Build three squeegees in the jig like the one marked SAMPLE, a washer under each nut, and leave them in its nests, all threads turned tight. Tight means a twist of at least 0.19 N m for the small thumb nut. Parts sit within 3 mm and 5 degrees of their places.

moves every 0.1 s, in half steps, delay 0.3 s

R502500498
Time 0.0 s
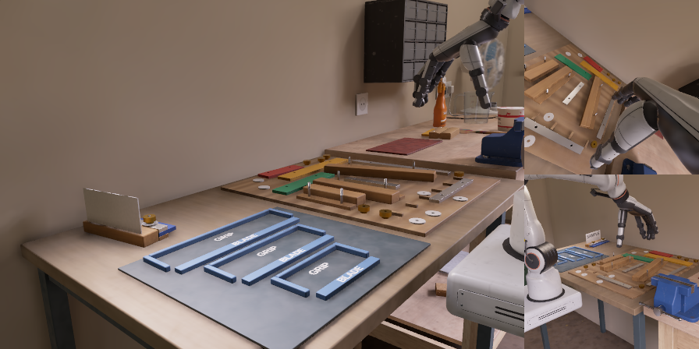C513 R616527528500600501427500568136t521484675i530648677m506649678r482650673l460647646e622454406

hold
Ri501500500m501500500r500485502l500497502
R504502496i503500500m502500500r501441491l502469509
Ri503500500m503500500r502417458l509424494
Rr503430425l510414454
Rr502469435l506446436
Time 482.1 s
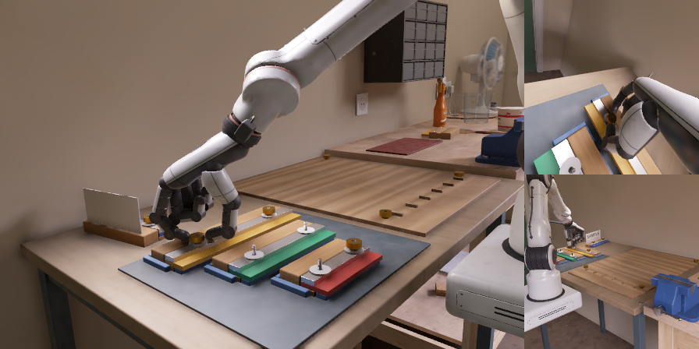C513 R469573425500600499403500522012t517543654i533589656m509563599r486559588l469558579e596457423

Rt505508499i497492498
Rt507509498i495492497
Rt506505499
Rt506504499i495495498
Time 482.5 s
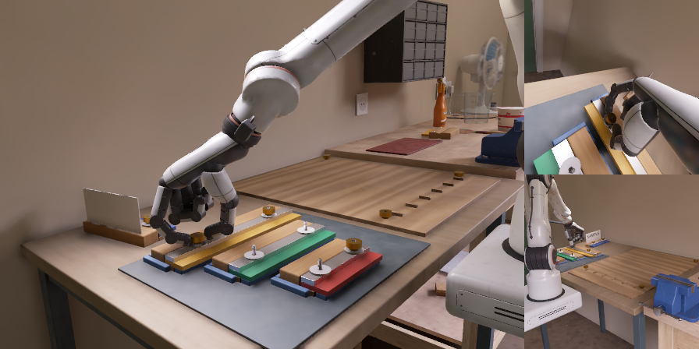C513 R469573425500600499403500522000t509551654i540581656m509563599r486559588l469558579e596457423

Rt507503498i494495497
Rt509502498i494496497
Rt510503497i494496496
Rt510504497i494495496
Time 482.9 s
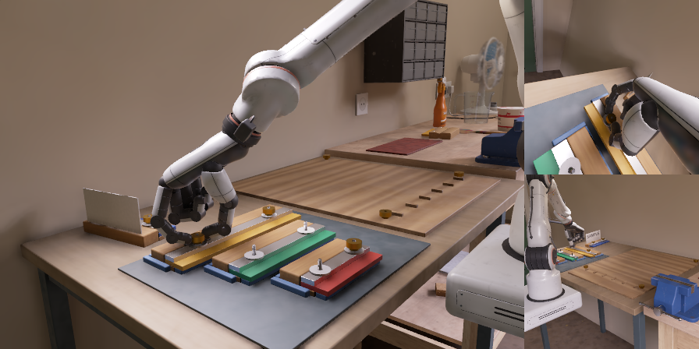C513 R469573425500600499403500523000t512551655i537581657m509563599r486559588l469558579e596457423

Rt510505497i494495497
Rt509506497i495494497
hold
Rt503499500i498501500
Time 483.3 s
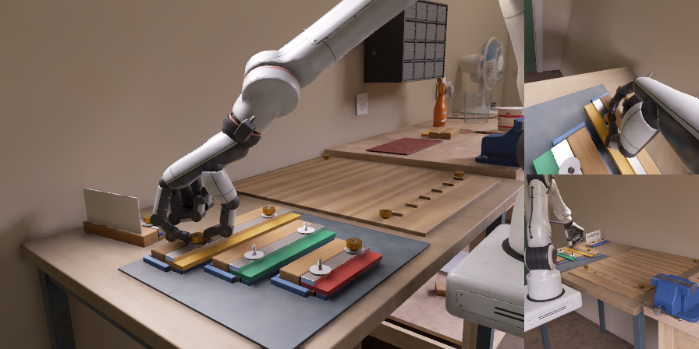C513 R469573425500600499403500523006t520547654i530585656m509564599r486559588l469558579e596457423

Rt502496500i499504500
Rt500496500i500504500
Rt496498499i505502499
Rt489501500i510499500
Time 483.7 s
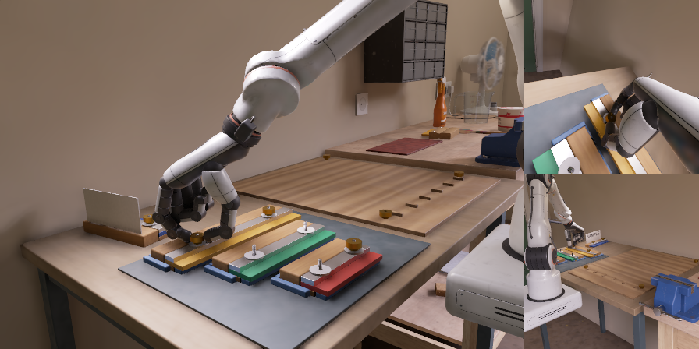C513 R469573425500600499403500523010t524544655i526587656m509564599r486559588l469558579e596457423

Rt485505500i513495500
Rt487507500i510494500
Rt495507499i504493499
Rt503508499i499492498
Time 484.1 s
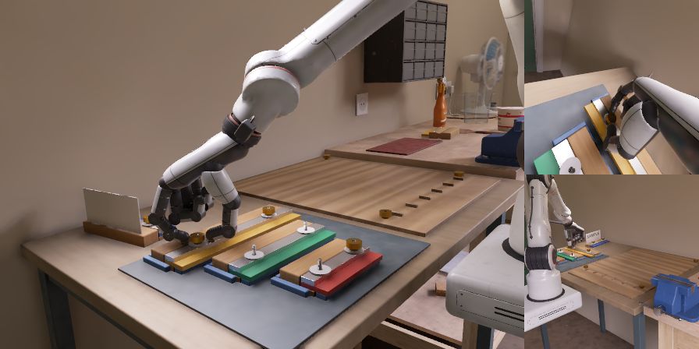C513 R469573425500600499403500522012t517543654i533588656m509564599r486559588l469558579e596457423

Rt507509498i495491497
Rt507506499
Ri495494498
Rt507504498i495495497
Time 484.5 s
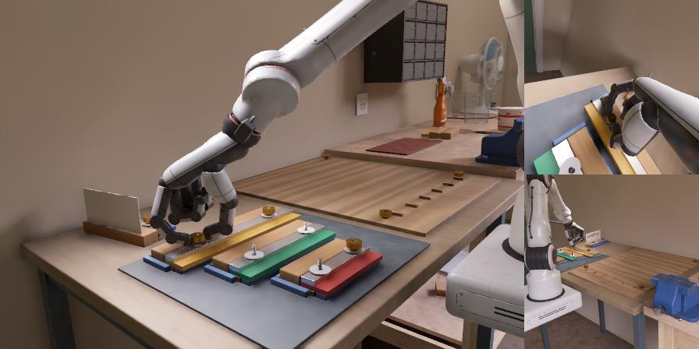C513 R469573425500600499403500523000t510552654i540580656m509564599r486559588l469558579e596457423

Rt508503498i494495497
Rt509503497i493496496
Rt510503497i493496496
Rt511505497i494495496
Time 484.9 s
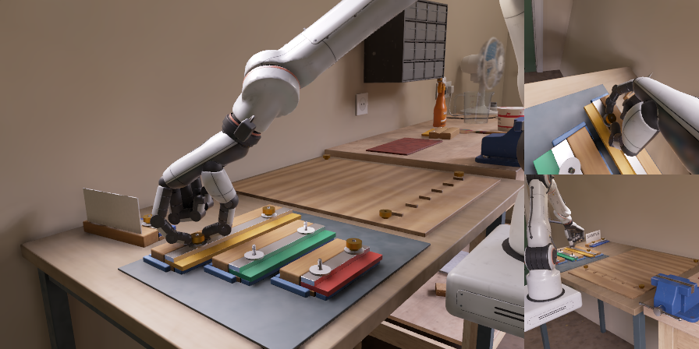C513 R469573425500600499403500523001t512550654i537582657m509563599r486559588l469558579e596457423

Rt510506498i495494497
Rt508507497i496493497
Rt504499500i497500500
Rt502497500i499503500
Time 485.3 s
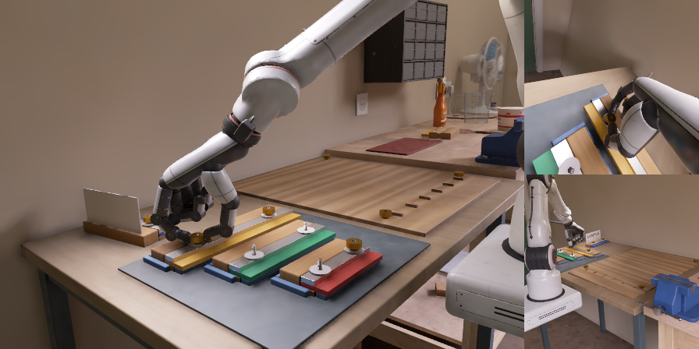C513 R469573426500600499403500523007t521547654i528585656m509563599r486559588l469558579e596457423

Rt501495500i500504500
Rt498497499i503503499
Rt492500500i509500500
Rt486504500i513496500
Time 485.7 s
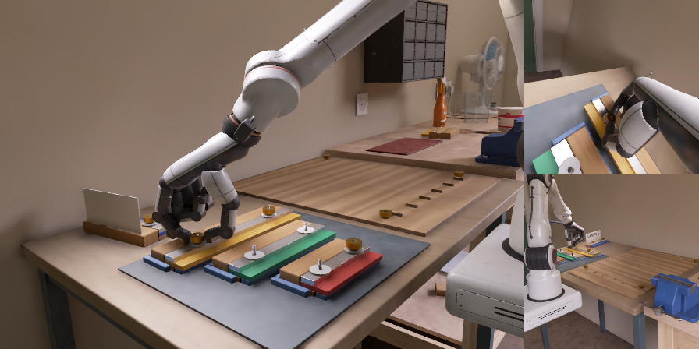C513 R469573425500600499403500523011t524543655i525588656m509564599r486559588l469558579e596457423

Rt486507500i512494500
Rt492507499i506494499
Rt500507499i500493499
Rt505508499i496492498
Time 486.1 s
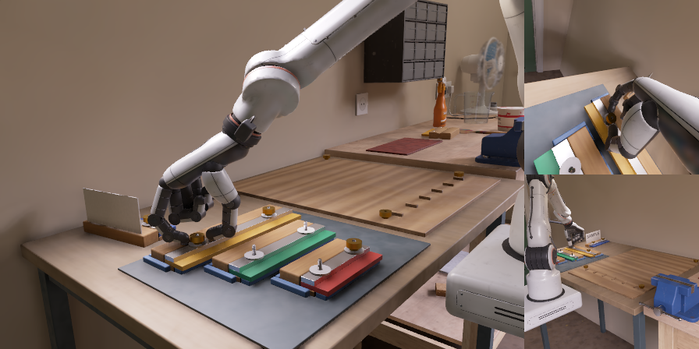C513 R469573425500600499403500522008t511546654i539586656m509564599r486559588l469558579e596457423

Rt507508498i495491497
Rt506505499i495493497
Rt507504499i495494497
Rt508503499i494495497
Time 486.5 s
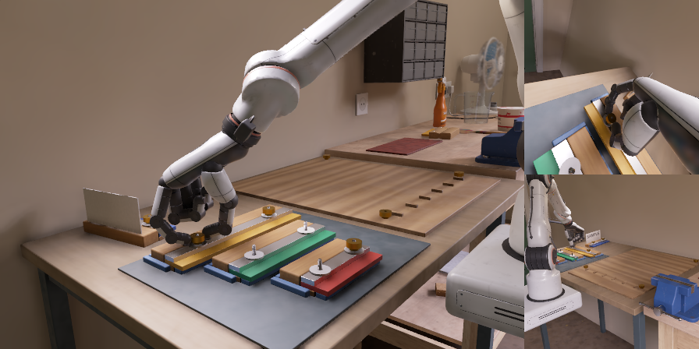C513 R469573425500600499403500523000t510552654i540581656m509563599r486559588l469558579e596457423

Rt509503498i494495497
Rt510503497i493495496
Rt510504497i493494496
Rt510505497i494494496
Rt509506497i496493496
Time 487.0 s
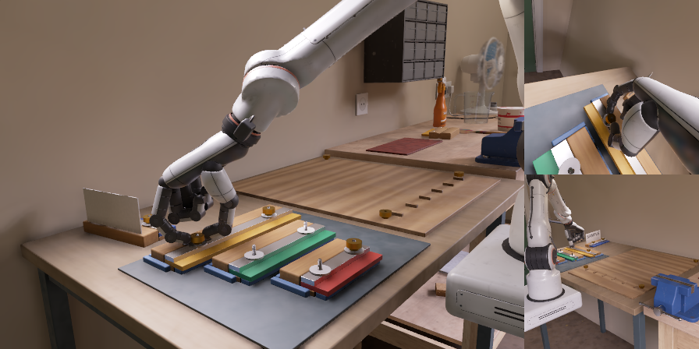C513 R469573425500600499403500523003t515549655i535583657m509563599r486559588l469558579e596457423

Ri498493497
Rt502498500i498501500
Rt501495500i500504500
Rt499495500
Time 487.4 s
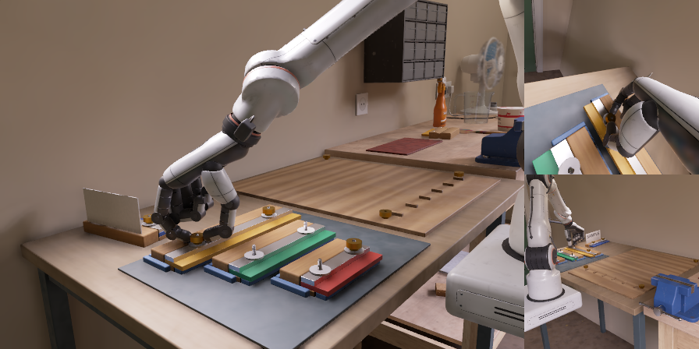C513 R469573426500600499403500523007t524546654i526585656m509563599r486559588l469558579e596457423

Rt494498499i506502499
Rt488502500i512498500
Rt485506500i514495500
Rt489507500i509494500
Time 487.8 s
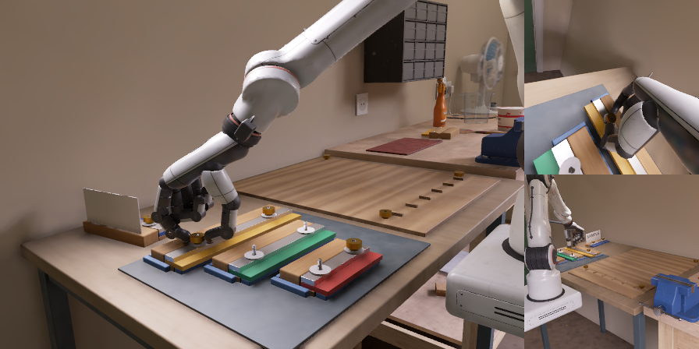C513 R469573425500600499403500522013t524542654i526589656m509564599r486559588l469558579e596457423

Rt496508500i502493499
Rt503508499i497492498
Rt507509498i495491497
Rt507505499
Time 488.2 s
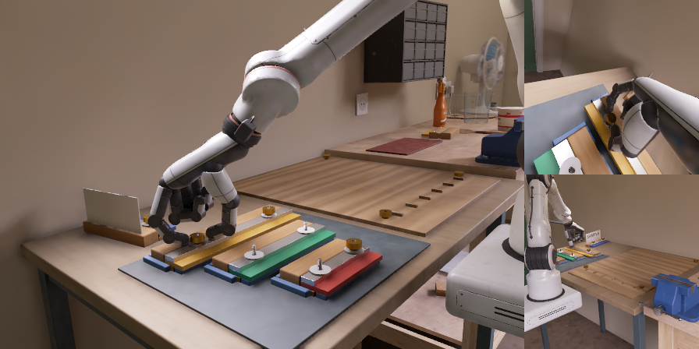C513 R469573425500600499403500522005t508548654i541584656m509564599r486559588l469558579e596457423

Ri495495498
Rt507503498i495495497
Rt508503498i494496497
Rt509503497i493496496
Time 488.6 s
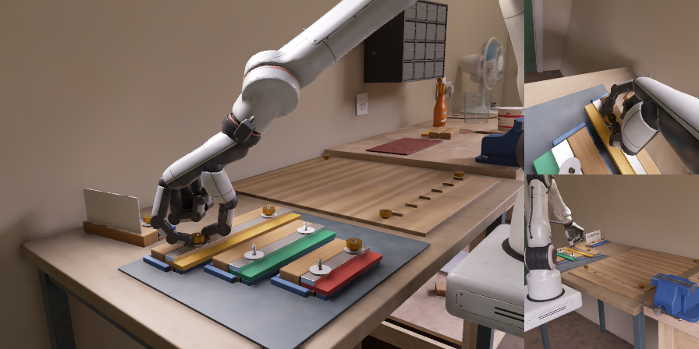C513 R469573425500600500403500523000t511552654i539580656m509564599r486559588l469558579e596457423

Rt510503497i493495496
Rt510504497i494495496
Rt509505497i495494497
Rt508506497
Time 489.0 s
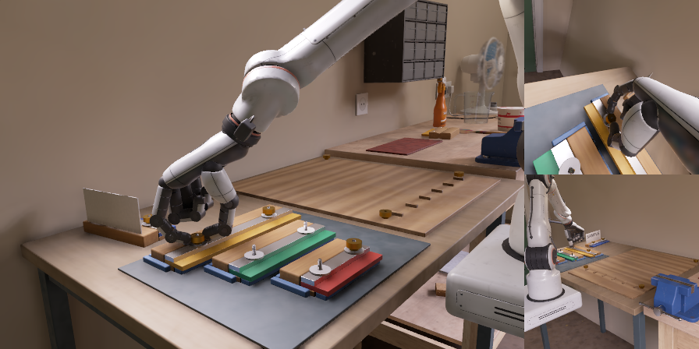C513 R469573425500600499403500522004t516549654i533584657m509563599r486559588l469558579e596457423

Rt504499500i497501500
Rt503496500i499504500
Rt502495500i500505500
Rt497497500i504503500
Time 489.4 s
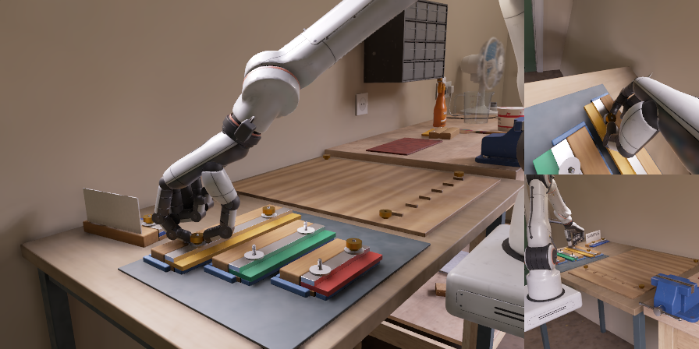C513 R469573425500600499403500522007t523546654i526585656m509563599r486559588l469558579e596457423

Rt490500500i510499500
Rt485505500i513495500
Rt486507500i511493500
Rt493507499i505493499
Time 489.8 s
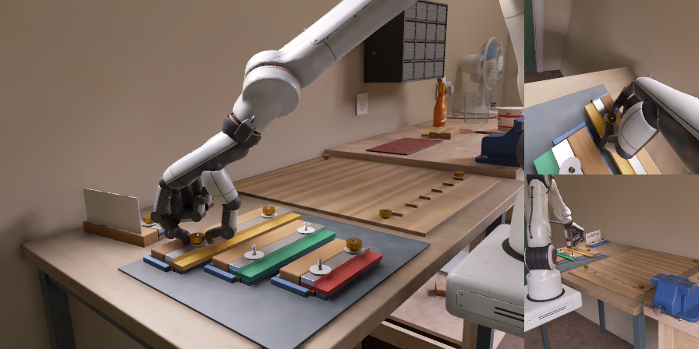C513 R469573425500600499403500522014t523542654i528590656m509563599r486559588l469558579e596457423

Rt501508499i499493498
Rt506509498i495492497
Rt508506499i495493497
hold
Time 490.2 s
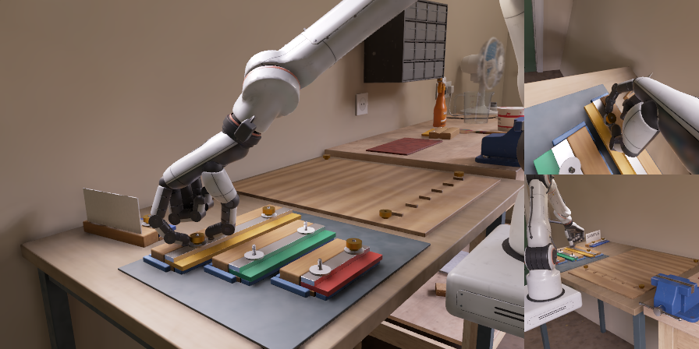C513 R469573425500600499403500522003t508549654i541582656m509563599r486559588l469558579e596457423

Rt507503499i496495497
Rt507503498i494495497
Rt509502498i493496497
Rt510502498i493495497
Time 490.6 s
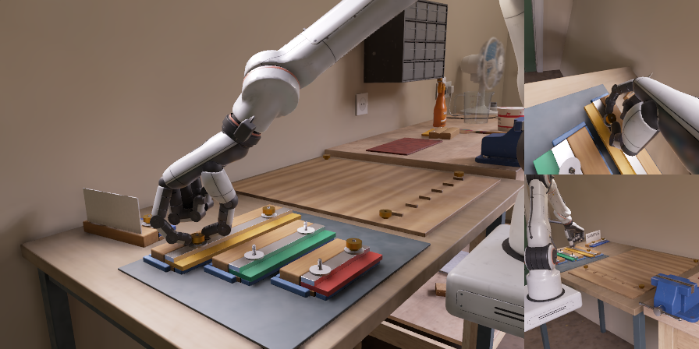C513 R469573425500600500403500522000t511552654i539581656m509563599r486559588l469558579e596457423

Rt511503498i494495497
Rt512505498i495494497
Ri496494496
Rt508507497
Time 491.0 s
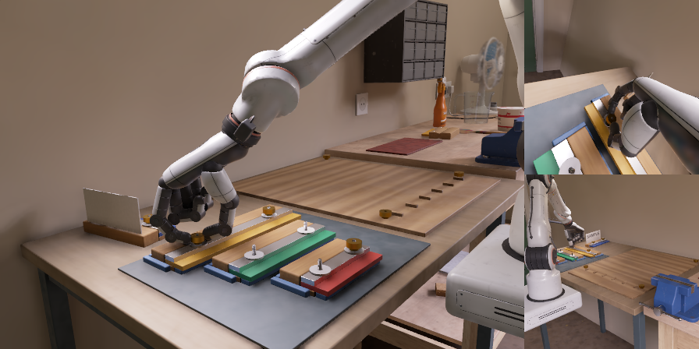C513 R469573425500600500402500522004t515548654i532584657m509563599r486559588l469558579e596457423

Rt506504498i499497498
Rt505498499i499502499
Rt505495500i500505500
hold
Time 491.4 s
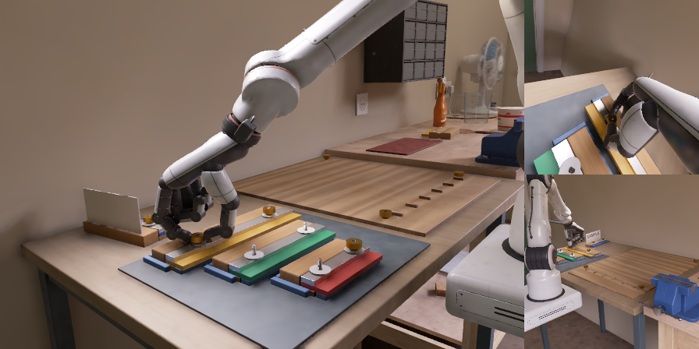C513 R469573425500600500402500522007t520546654i526585656m509564599r486559588l469558579e596457423

Ri500502500
Rt500499500
hold
hold
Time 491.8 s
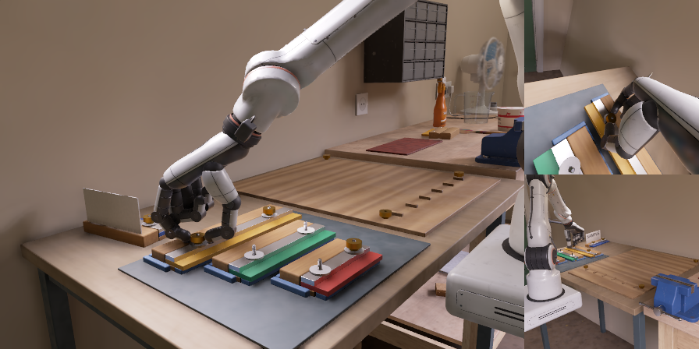C513 R469573425500600499403500522014t525541654i526590656m509564599r486559588l469558579e596457423

Rt500501500i500501500m500499504r500499503l500498503
Rt499501500i499501500m500499506r500497505l501498504
Rm500499506r500498505l501498504
R502502496502500500500m500500503
R502502496502500498500m500500501
R502502496502500498500l500500501
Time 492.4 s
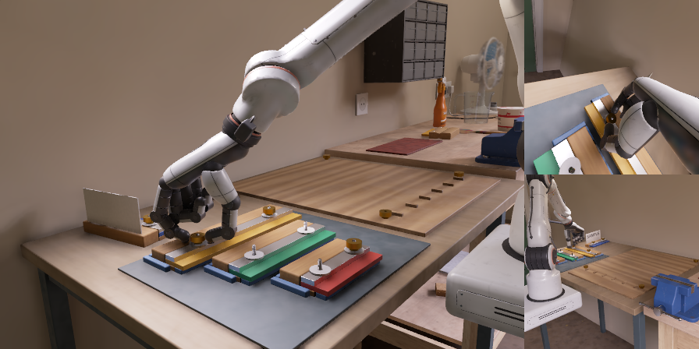C513 R469573425500600499403500523014t525541654i525591656m509562604r486557592l470556583e596457423

hold
hold
hold
Ri500498500
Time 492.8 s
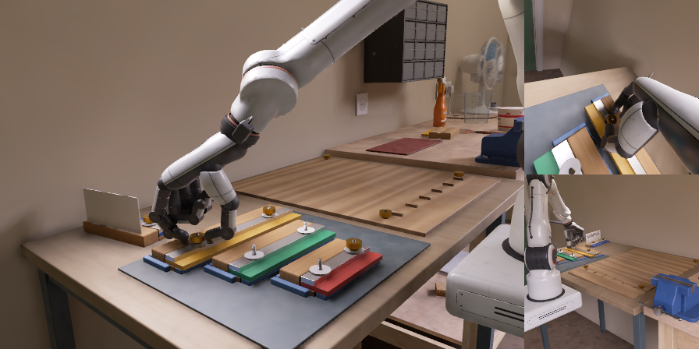C513 R468573425501600501403501522014t524541654i525591656m509562605r486557594l470555585e595457423

Ri500496500
hold
Ri500495500
Ri500495500
hold
Rt500501500i500499500
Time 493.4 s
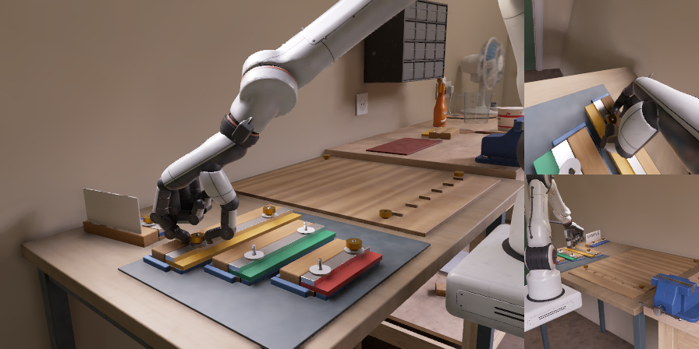C513 R469573425501600501403501522012t524541654i525587656m509562605r486557594l470555585e595457423

R504502496t501510497i501493496m500500498r499501498l500500498
Rt502518493i503485491m500499495r500500496l501500496
Rt503523490i504480488r500500496l501501496
Rm500500495r500500496l501501496
Rt503522491i504480490m500500495r500500496l501501496
Rt503520492i504481491r500500496
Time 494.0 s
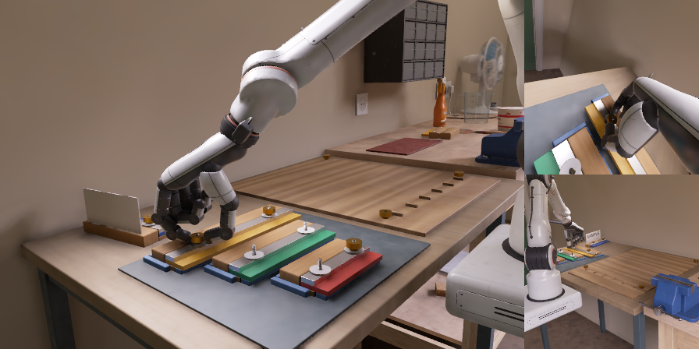C513 R469573425501600501403501522008t524544654i525584655m509562602r486557591l470556582e595457423

Rt502516494i503485493m500500496r500501496l500501497
Rt502511496i500490496m500500496r500501496l500501497
Rt502510496i499492496m500500496r499501496l500501497
Rt503511496i501491496m500500496r499501496l500501497
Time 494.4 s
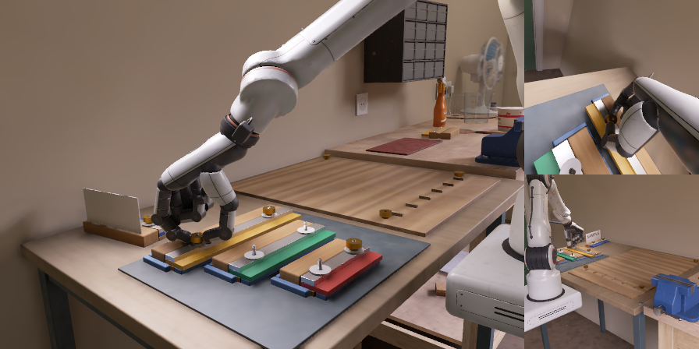C513 R469573425501600501403501522006t524545654i528583656m509561596r486557586l470557577e595457423

Rt503514494i502488494m500501497l500501497
Rt503516494i502486493m500502498r500502498l500501498
Rt503518492i503484491
Rt503519492i503483491r500502499
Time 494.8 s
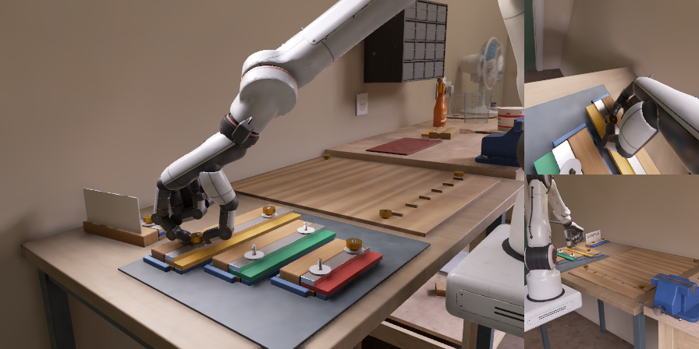C513 R468573425501600501402501522007t524544654i526584656m509562591r486558581l469558574e595457423

Rt504522490i504480489m500501499r499502499
R504500498500510500500
R506500498500520500500
R504500498502522500500t503519491i501482490
R504500498502522500500t504521490i501480489
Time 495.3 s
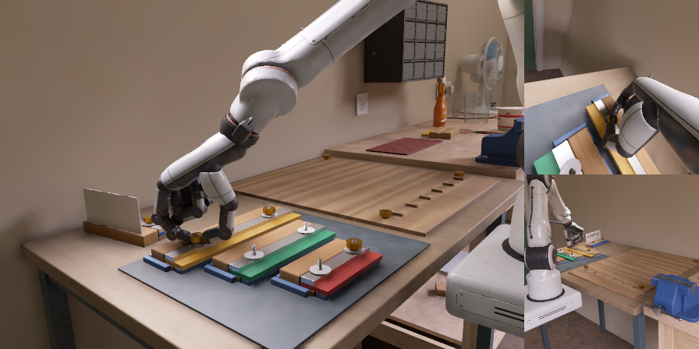C513 R468573425501600501403501523007t524545654i527583656m509564589r486561579l469559572e595458423

R506500500502524500500
R508500502500524500500i504481490
R506500500500522500500
R506500500502522500500
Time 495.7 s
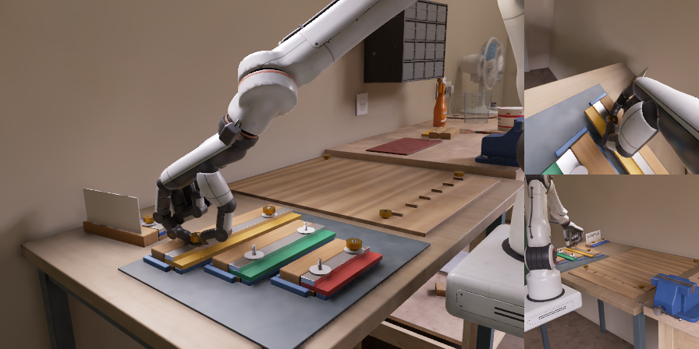C513 R468573425501600501408501539006t525546653i527583656m509564589r485561579l469559572e594458421

R504500500502524500500t504522490i495481489
R504500500500524500500
R506500502500524498500
R510502504500524498500t507522490
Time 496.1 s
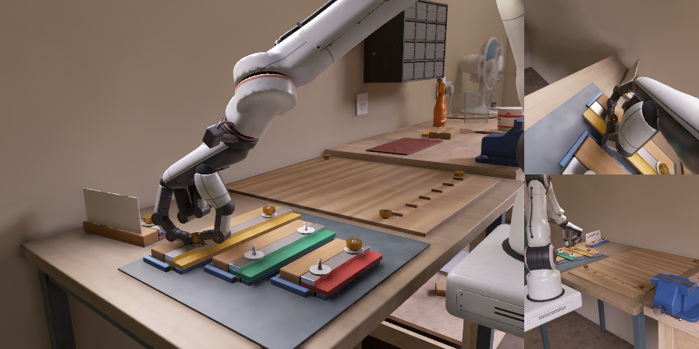C513 R469573425501600501416500554003t524548653i536579655m509564589r485561579l469559572e593459419

R510504504500524498500
R510504506500524500500
R512504507500518500500
R512502505500512500500
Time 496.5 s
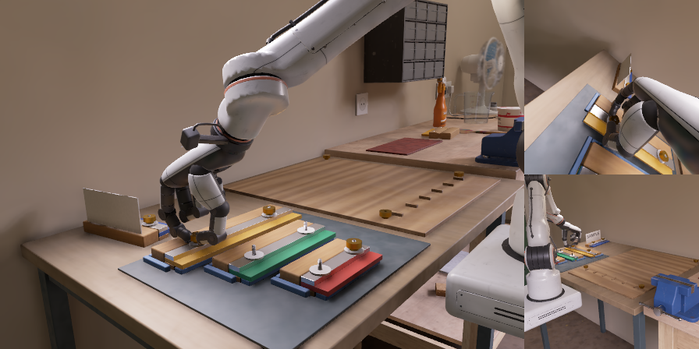C513 R468573424501600501427500568004t523548654i528581656m509564589r485561579l469559572e589460417

R512502505500510498500
R512502507500510498500
R510504506500512500500
R512504507500512500500t508523489
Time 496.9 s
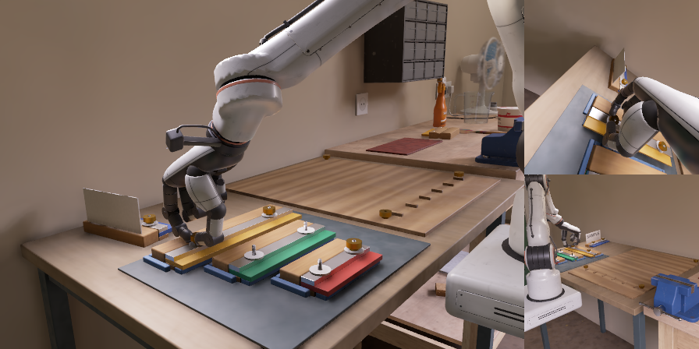C513 R468573424501600501434499575004t523548654i528581656m509564589r485561579l469559572e588461416

R514504509500510498500t501520491
R516504507498510500500
R516504507498510500500
R516504509498510500500
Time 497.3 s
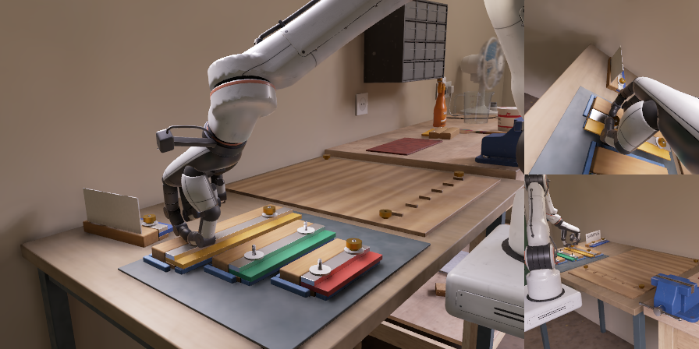C513 R468573424501600502439499579000t531554652i528578655m509564589r485561579l469559572e586462416

R516504509500508500500
R516504509500510500500
R518506507498516500500
R518506507498520500500
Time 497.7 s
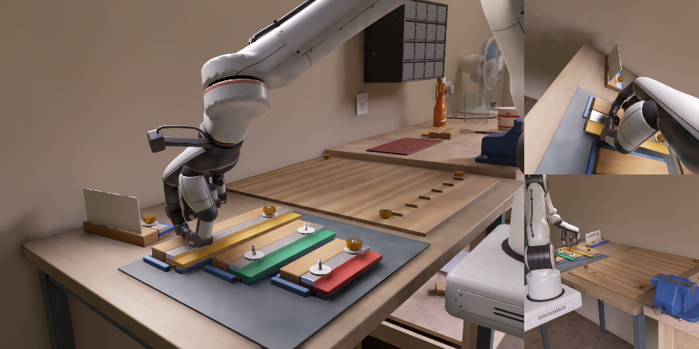C513 R467572424501600501444499583000t530554652i528577655m509564589r485561579l469559572e585463415

R518506507500524500500
R518506509500526500500
R520506509498526500500
R520506507498524500500t497516492i502482490
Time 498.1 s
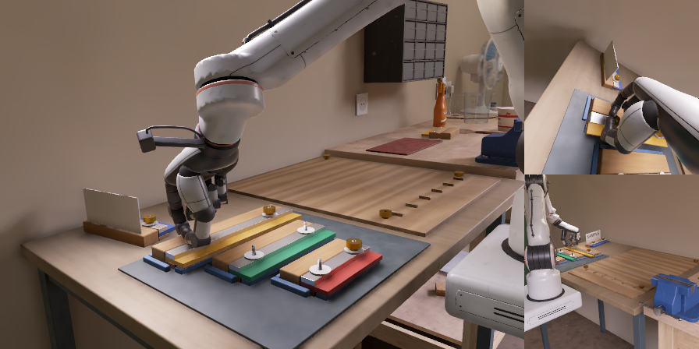C513 R467572423501600502454499589000t529554652i528577654m509564589r485561579l469559572e582465414

R520506505498516500500
Rt497516493i502485493
Rt497517492
Ri503484491
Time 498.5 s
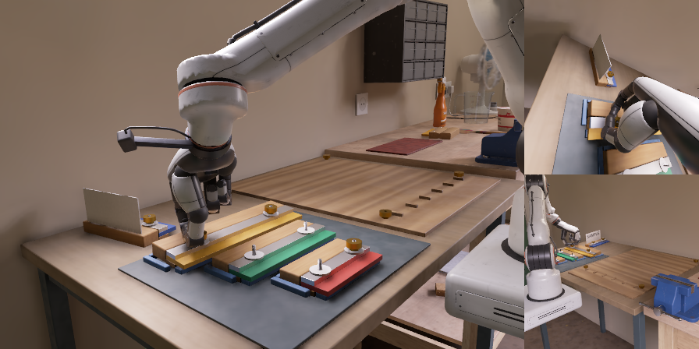C513 R467572424501600502470499595000t531558651i528571652m509564589r485561579l469559572e578467412

R520510505t498518491i503484491
Rt497511494i502491495m500500503r500499502l501499502
R520512505t495496500i499508500m500499506r500499505l501499505
Rt494485502i497520503m500496512r500497512l502496508
Rt494482503i497522504m500499508r500498507l501498506
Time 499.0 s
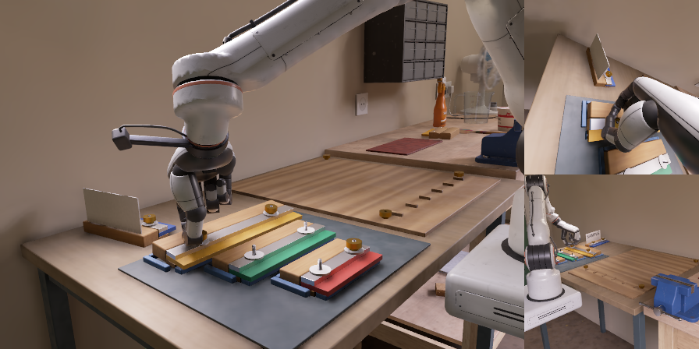C513 R467572424501600501470499596000t530558653i528570654m509564589r485561579l469559572e578467412

Rt493482503i497521504m500500504l500499503
R512506501t492489501i498511501m500500503r500500503l500500502
Rt499498500i500501500m499500506r500499504l500500502
R502502498500498500500t501503500i500496500r500500503l501500502
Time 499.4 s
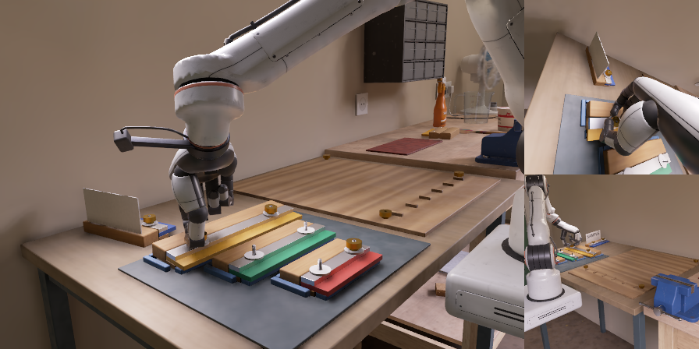C513 R469573425502600501471499596012t526543655i525590656m509562599r486558589l470556580e579467413

R502500500500488500500t502504499r500500502l501500503
R504500500500476500500m500500501
R506500500500460502500
R506502500498446502500
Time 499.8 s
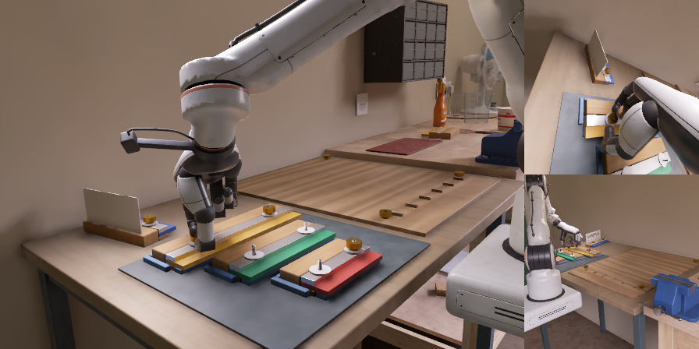C513 R469573425501600501471500596019t523538655i524595657m508562604r486557592l469556582e579467413

R506500502498438500500
R506502502498436500500
R506502500498438502500i500499500
R508504500496440502500
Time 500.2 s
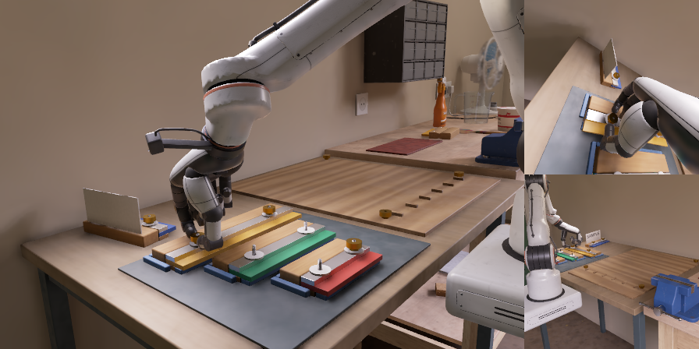C513 R470573425501600501440500580015t524541654i524593657m509561605r486557594l470556584e588461417

R508504500496446502500i500499500
R506504500498454502500
R506504498498460502500
R506504498498464502500
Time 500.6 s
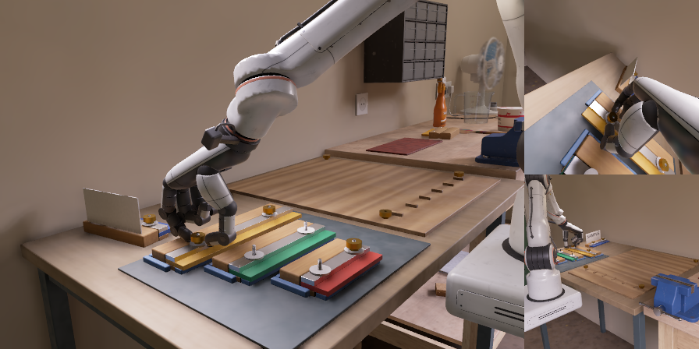C513 R470573425501600501410501544015t524541654i524593656m509561605r486557594l470556584e595458421

R506504500498470502500
R504504498498482500500
R504504498498494500500
R504504496
